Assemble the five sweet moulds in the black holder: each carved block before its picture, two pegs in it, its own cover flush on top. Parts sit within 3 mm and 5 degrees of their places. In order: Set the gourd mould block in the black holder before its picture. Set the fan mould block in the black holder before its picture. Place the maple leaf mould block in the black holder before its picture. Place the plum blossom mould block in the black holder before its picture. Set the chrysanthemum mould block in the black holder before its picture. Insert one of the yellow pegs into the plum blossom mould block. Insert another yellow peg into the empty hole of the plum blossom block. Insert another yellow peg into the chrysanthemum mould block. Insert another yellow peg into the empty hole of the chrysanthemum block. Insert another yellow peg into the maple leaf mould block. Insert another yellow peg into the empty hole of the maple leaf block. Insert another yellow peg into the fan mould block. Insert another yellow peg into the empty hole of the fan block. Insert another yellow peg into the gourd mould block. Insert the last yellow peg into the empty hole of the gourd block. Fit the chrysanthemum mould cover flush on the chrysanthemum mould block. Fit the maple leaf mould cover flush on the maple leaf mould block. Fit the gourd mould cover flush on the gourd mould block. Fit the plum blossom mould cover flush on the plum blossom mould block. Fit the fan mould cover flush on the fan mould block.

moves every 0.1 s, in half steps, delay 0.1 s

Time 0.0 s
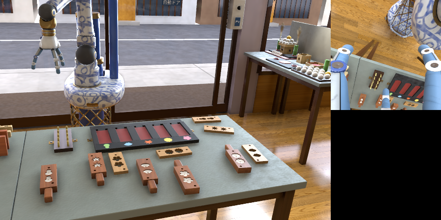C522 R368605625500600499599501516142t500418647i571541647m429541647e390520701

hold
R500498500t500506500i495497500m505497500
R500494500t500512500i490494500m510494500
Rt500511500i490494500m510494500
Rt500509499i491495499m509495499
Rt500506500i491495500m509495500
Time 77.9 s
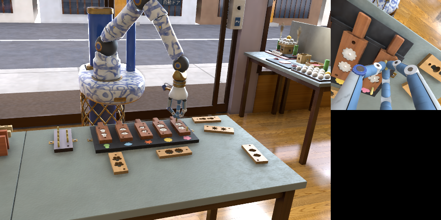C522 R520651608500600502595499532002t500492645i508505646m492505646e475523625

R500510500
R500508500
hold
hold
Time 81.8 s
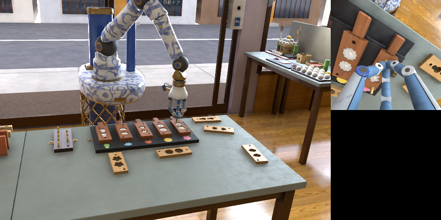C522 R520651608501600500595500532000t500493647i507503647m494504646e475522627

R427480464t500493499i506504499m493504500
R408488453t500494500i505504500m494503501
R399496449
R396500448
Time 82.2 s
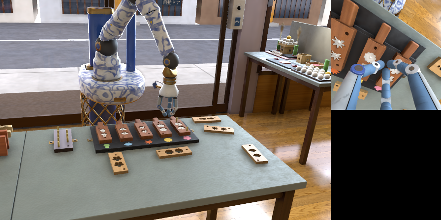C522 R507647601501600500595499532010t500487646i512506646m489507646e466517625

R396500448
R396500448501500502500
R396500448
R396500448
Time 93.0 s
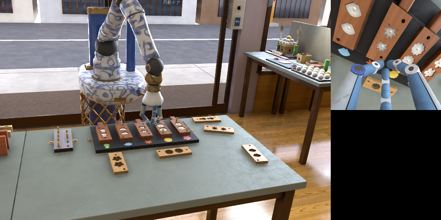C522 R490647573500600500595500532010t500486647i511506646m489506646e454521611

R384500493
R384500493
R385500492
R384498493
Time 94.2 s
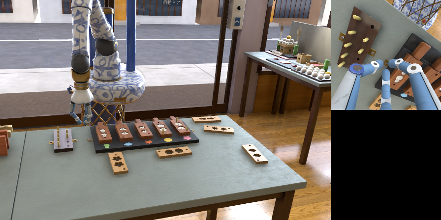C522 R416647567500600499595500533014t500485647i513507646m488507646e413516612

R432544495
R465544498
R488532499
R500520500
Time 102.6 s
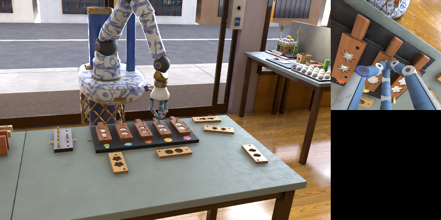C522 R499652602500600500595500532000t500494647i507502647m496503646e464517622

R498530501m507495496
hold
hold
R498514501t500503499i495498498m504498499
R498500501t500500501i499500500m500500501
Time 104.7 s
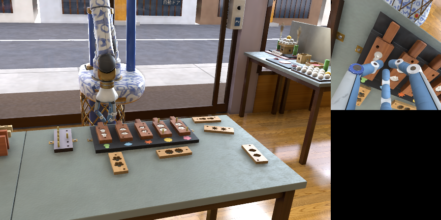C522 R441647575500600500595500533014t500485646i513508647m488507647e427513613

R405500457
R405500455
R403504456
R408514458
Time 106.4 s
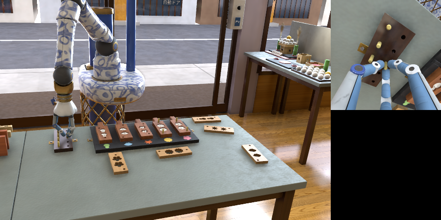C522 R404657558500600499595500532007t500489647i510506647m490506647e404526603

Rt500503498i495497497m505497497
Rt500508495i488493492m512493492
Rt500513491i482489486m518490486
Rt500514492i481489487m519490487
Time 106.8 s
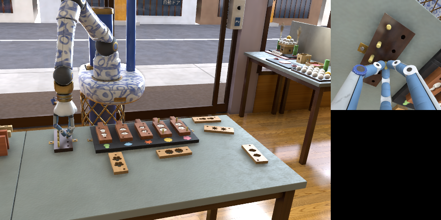C522 R404657558500600499595500532004t500490646i508505647m491504647e404526603

R500492500i482490487
R500480500m518491488
R510460502
R525440505
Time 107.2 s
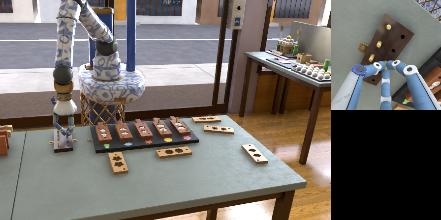C522 R404656557500600499595500532002t500491646i508504646m492504646e404525604

R552436509
R581454512
R602474515
R612490516
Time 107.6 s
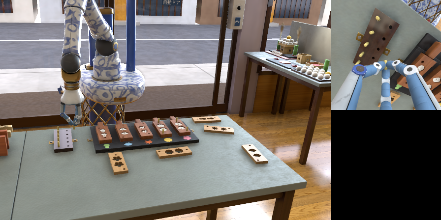C522 R411645559500600499595500532002t500491646i508504646m492504646e411517610

R615498517
R613500518
R612500516
R612500516
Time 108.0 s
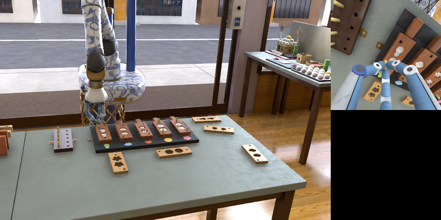C522 R438643563500600499595500532002t500491646i508504646m492504646e423515611

R614500515
R614500515
R613500518
R612500516500500500500
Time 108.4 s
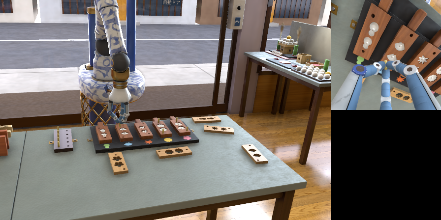C522 R462643566500600500595500532002t500491646i508504646m492504646e436516610

R608506516
R602514515
R578520511
R542524507
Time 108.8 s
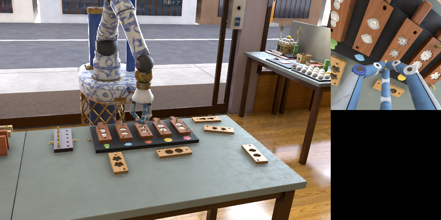C522 R485644570499600500595501532002t500491646i508504646m492504646e448519609

R515520503
R502512499
R499506498
hold
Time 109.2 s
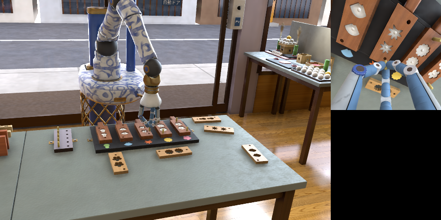C522 R490648571500600500595500532002t500491646i508504646m492504646e453523608

hold
hold
R497504499504500498500
R496510497505500497500
R498510496505500497500
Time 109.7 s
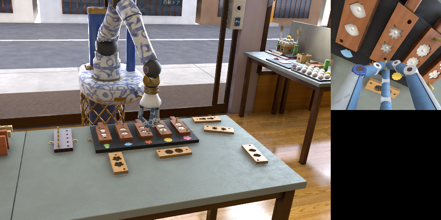C522 R490649571500600501595499532002t500491646i508504646m492504646e452523607

R500508500i482490488m517490488
R500508500
R498508501
R500508500
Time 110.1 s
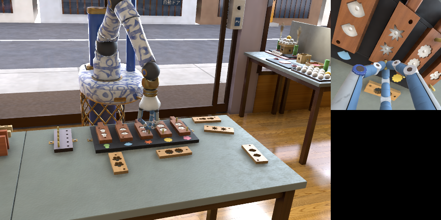C522 R490651571502600503595498532002t500491646i508504646m492504646e451525605

R500510500
R500510500
hold
hold
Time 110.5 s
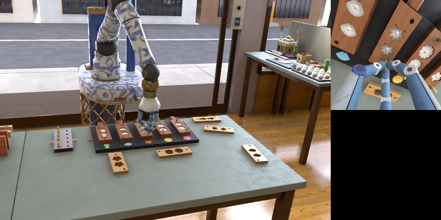C522 R490652571502600503595498532002t500491646i508504646m492504646e452526604

hold
R500502500t500507497i491495495m509495495
R500500500t500499500i499500500m501500500
Ri501500500m499500500
Rt500498500i501501500m499501500
Ri501501499m498501499
Rt500498499i501501499
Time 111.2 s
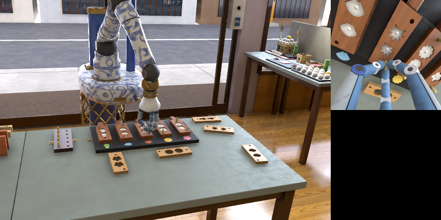C522 R490652571502600503595498532006t500489646i510505647m490505646e452526604

R500492500496500502500
R500482500493500504500t500499500
R499476503i502501500
R497480504m499501501
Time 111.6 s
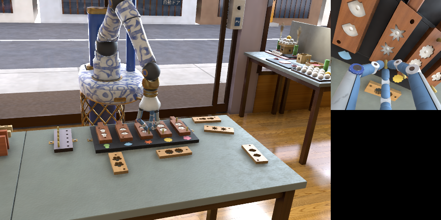C522 R490651570501600501595499532009t500487645i511506646m489505646e453524606

R498488501
Rt500499501
Ri500500501
Rm499501500
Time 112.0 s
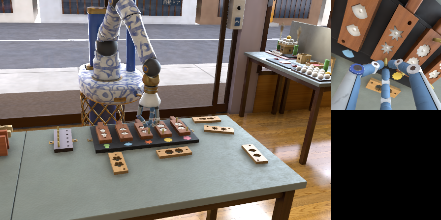C522 R490648571500600500595500532012t500486646i512507646m488506646e452522608

Rt500503500i499499500m502499500
R500498500t500505500i495497500m504498500
Rt500505500
R499498498t500505500i495498500m504498500
Rt500505500i495497500m504498500
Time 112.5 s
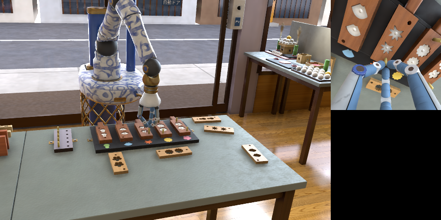C522 R490648571500600500595500532005t500490647i509505647m491505647e452522608

R500502500t500505500i495497500m504498500
R500504500t500503498i497498498m503498498
R498512501t500506497i493496496m506496497
R498518501t500506497m507496497
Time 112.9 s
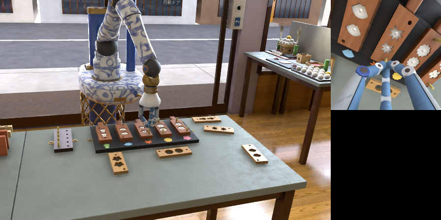C522 R490648571500600500595500532000t500493648i507504648m493504648e452523607

R500522500
R500526500t500507497i491495495m507496496
R500530500
R500528500m507496496
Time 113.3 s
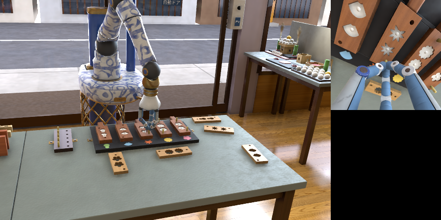C522 R490651571500600500595500532000t500494647i506503647m495503647e453524606

R500528500i492495496
hold
hold
R500514500t500503498i496498498m504498498
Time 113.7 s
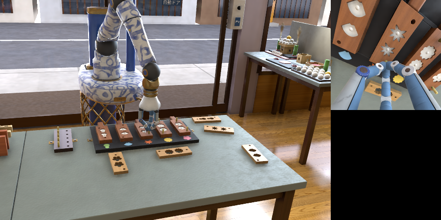C522 R490652571500600499595500532000t500494647i505503646m494503646e453525606

R498500501t500499500i499500500m500499500
R496490500i501500500m499500500
R485480501t500499500i501501500m498501500
R454476502t500496500i503502500m496503500
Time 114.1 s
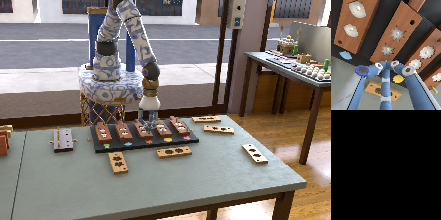C522 R489651571500600500595500532000t500493647i506504647m494503646e453524606

R422480502t500493499i506503499m494504500
R400488502
R391494503t500496500i504502500
R388498502
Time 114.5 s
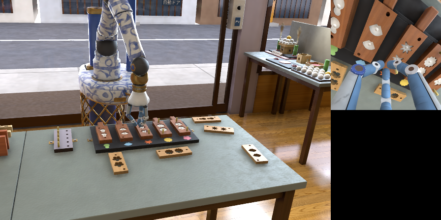C522 R475647571500600500595500532010t500487646i511506646m489507646e444519609

R388500502
R386500503
R386500503
R386500503
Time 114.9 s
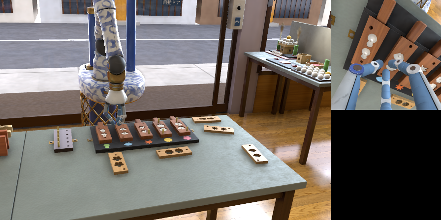C522 R451647571500600499595500533013t500485647i512507646m487508646e430515611

R388500502
R388500502
R388500502
R386500503500500500500
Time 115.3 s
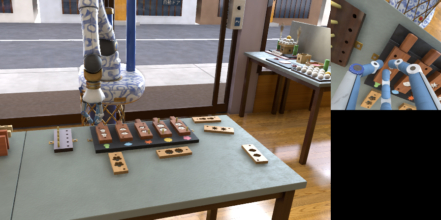C522 R427647571500600499595500532013t500485647i512507646m487508646e417514613

R386500503e445506511
R386504503
R393512502
R412530500
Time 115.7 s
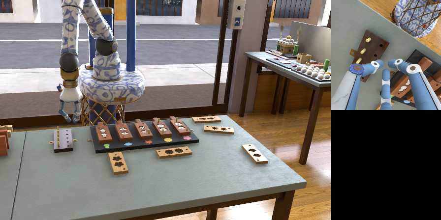C522 R403647572501600499595500533013t500485647i512507646m487508646e404515615

R439544500
R470544500
R491532500
R500518500
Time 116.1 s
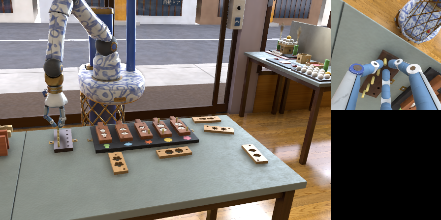C522 R389655572500600500595500533013t500485647i512507646m487508646e395521612

R502508499
R500504500
hold
hold
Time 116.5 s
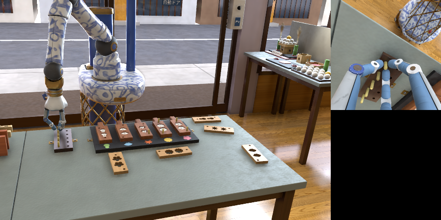C522 R389658572500600499595500532013t500485647i512507646m487508646e395523611

hold
Rt500505500i496498500m503498500
hold
Rt500506500i496498500m504498500
Rt500506500i495498500m504498500
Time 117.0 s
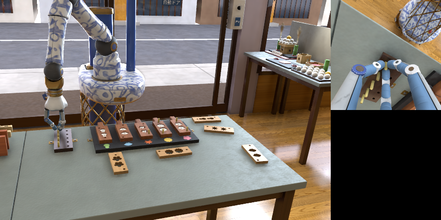C522 R389658572500600499595500532007t500489647i510506647m489506646e395523611

Rt500501499i499499499m501500499
Rt500506496i492495495m507495495
Rt500511493i485491490m514491491
Rt500515491i481489487m518489488
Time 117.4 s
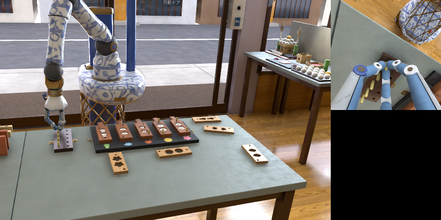C522 R389658572500600499595500532004t500491646i508505646m490506646e395523611

R500494500t500514492i482490488
R500482500
R508462503i483491488
R519440506
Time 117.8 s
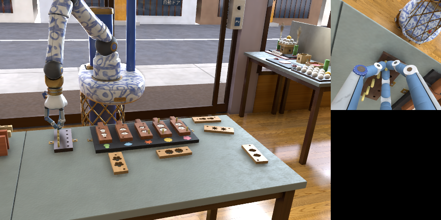C522 R389655572500600499595500532002t500492646i508504646m491505646e395522612

R544438511
R573452519
R595472523502500499500
R604488527
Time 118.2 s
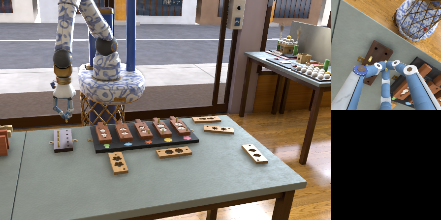C522 R401644574500600499595501532002t500492646i507504646m491505646e403513619

R609498527
R608500525
R606500526
R607500528
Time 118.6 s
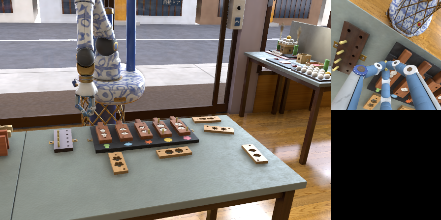C522 R424643580500600500595500532002t500492646i507504646m491505646e415509620

R607500528500500500500
R606500526
R606500526i483492488m518491488
R606500526
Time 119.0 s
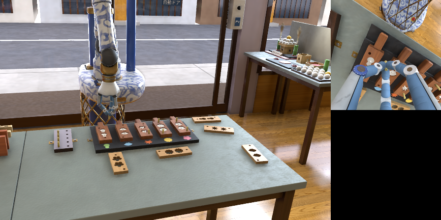C522 R443643586499600499595501532002t500492646i507504646m491505646e428508621

R608500525
R606502526
R603506525
R596514525
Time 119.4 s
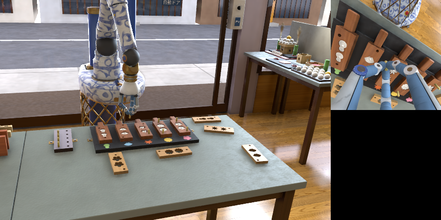C522 R469643592499600500595501532002t500492646i507504645m491505645e440509621

R572520517
R538524507
R513520502
R503512501
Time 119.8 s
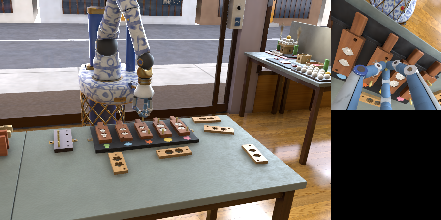C522 R481648595500600500595500532002t500492646i507504645m491505645e450513619

Ri482493489
hold
hold
R498508501501500497500
